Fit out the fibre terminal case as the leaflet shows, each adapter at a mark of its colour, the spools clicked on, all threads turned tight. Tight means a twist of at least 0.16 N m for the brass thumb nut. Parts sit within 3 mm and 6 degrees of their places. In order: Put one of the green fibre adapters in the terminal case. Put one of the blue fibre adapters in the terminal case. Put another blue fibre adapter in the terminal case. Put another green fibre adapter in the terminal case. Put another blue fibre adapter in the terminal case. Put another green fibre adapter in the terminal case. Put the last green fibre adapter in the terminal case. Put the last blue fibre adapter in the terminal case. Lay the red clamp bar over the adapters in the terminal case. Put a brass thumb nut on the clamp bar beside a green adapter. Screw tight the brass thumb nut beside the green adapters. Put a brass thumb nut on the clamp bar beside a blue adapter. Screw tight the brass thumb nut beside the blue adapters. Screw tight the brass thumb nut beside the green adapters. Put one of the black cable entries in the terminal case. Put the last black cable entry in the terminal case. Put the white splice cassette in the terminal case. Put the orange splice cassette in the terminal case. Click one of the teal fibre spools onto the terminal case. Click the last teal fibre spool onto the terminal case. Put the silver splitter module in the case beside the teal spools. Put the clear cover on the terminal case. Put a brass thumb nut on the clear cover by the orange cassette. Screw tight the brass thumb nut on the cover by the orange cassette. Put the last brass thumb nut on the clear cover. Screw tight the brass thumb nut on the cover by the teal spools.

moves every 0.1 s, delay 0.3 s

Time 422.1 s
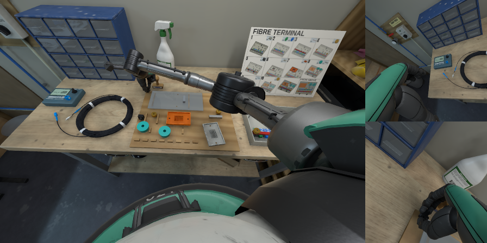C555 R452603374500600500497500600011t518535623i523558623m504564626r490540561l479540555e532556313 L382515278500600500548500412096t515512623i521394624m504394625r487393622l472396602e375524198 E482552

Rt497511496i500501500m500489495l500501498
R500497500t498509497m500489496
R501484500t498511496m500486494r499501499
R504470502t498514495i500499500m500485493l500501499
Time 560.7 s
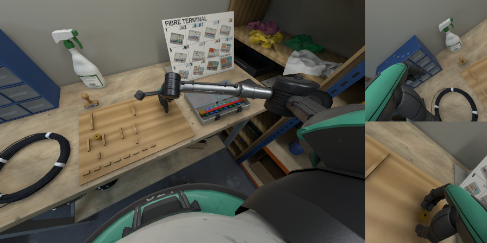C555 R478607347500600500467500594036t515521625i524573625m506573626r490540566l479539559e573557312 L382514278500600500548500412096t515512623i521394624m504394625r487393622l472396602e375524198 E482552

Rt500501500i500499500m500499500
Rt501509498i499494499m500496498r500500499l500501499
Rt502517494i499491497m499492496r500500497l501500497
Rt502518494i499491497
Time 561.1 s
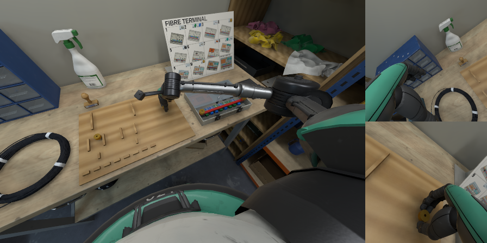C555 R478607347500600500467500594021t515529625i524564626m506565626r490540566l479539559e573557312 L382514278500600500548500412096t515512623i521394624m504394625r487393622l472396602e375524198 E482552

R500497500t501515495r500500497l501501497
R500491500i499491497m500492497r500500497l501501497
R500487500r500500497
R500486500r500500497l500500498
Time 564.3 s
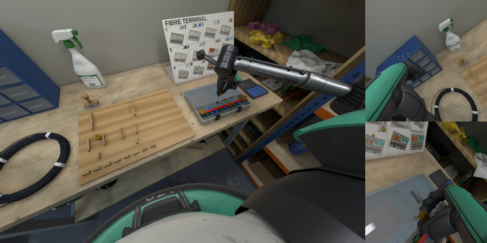C555 R544593359500600502566498575017t515530624i524561625m507564625r490542558l479541553e603545298 L382514278500600500548500412096t515512623i521394624m504394625r487393622l472396602e375524198 E482552

R499502502500502500500t501510498i499495499m500495498
R499503501t501509498r500500499
R500504500m500496498
R500503500t500508498i500496499
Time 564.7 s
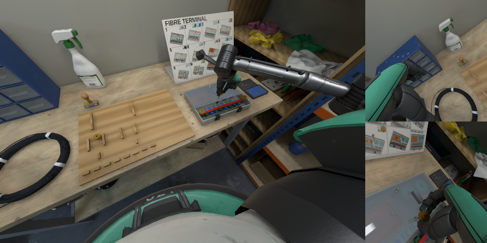C555 R544593360500600502566498575016t515530624i524561625m506563625r490543557l478542551e603545298 L382514278500600500548500412096t515512623i521394624m504394625r487393622l472396602e375524198 E482552

R500503500t500506499i500497499m500497499
R500503500t500505499m500498499r500499501l501500501
R500503500t500504499i499498499r500499502l501499502
R500504500r500499503l501499503
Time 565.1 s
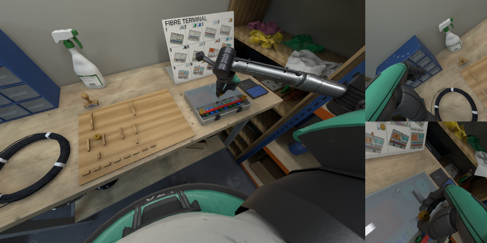C555 R544595360500600502567498574017t515530624i524561626m506563625r490543556l478541551e602546298 L382514278500600500548500412096t515512623i521394624m504394625r487393622l472396602e375524198 E482552

Rt500504499m500498500r500499503
R500502500t500506499l500500502
R500500500t500508498i500497499m500497499
Rr500501499l500500499
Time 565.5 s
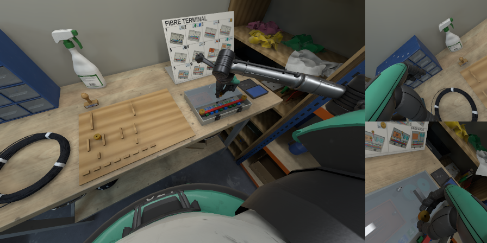C555 R544597360500600502567498574018t515529625i523561625m506563625r490542559l479540553e602546298 L382514278500600500548500412096t515512623i521394624m504394625r487393622l472396602e375524198 E482552

Rt500506498
R500501500t500505499
R500503500
R500504499t500503500i500499500m500499500
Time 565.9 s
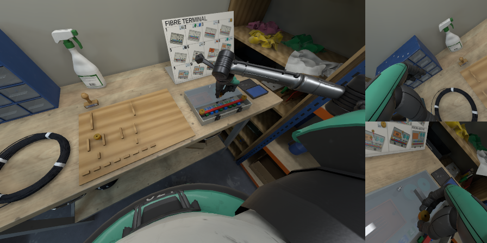C555 R543597360500600502567498574017t515530624i524561625m506564625r490542559l478540554e602546298 L382514278500600500548500412096t515512623i521394624m504394625r487393622l472396602e375524198 E482552

Rt500501500i500501500m500501500
Rt500499500
R500501500t500498500i500502500m500502500
Rt500497500i500502500m500502500
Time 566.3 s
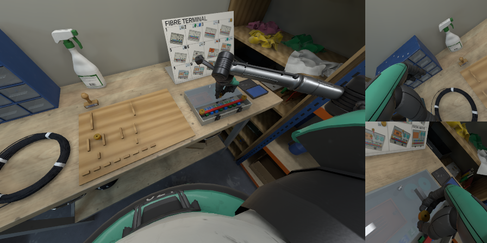C555 R543598360500600503567498574018t514530625i524561625m506564625r490542559l478540553e602547298 L382514278500600500548500412096t515512623i521394624m504394625r487393622l472396602e375524198 E482552

Rt500497500i500503500m500503500
Rt500496500i500506500m500504500r500499503l500500502
Rr500498503l501498503
Rt501498500i500504500r500498504l501498503
Rr500498503l501499503
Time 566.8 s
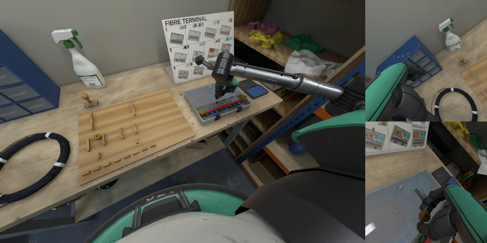C555 R543598360500600502567498574024t514527625i524564625m506567625r490542559l478540553e602547298 L382514278500600500548500412096t515512623i521394624m504394625r487393622l472396602e375524198 E482552

Rr500500502
Rr500500502l500500502
R500500500500496500500t500496500i500505500m500504500r500500502
R500499500499489500500r500500502l500500502
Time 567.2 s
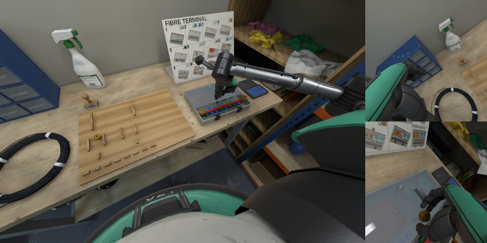C555 R543598360500600502567498574030t515524625i524569625m506570626r490540563l479539557e602547298 L382514278500600500548500412096t515512623i521394624m504394625r487393622l472396602e375524198 E482552

R500499499499484500500
R501499499499482500500
R501499499499482500500
R500499500499482501500
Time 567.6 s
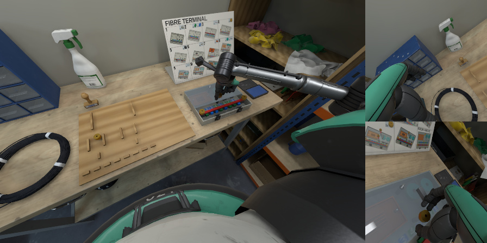C555 R543598360500600502559499581037t515521625i524574625m506573626r490540566l479539559e603546297 L382514278500600500548500412096t515512623i521394624m504394625r487393622l472396602e375524198 E482552

R500499500500474501500
R500498499500460501500
R500498499500450501500
R500497500500448501500m500502500
